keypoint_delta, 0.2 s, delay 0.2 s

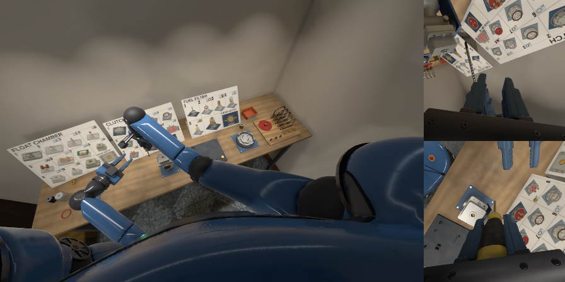R -332 612 364, -21 98 2, -91 -20 36, 30. L -424 639 304, 31 28 91, -72 -55 42, 28. Base. Camera 914, 0 84 54, 100 0 0

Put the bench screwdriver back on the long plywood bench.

R515513500436486526491493484 L501499499500500499499500500
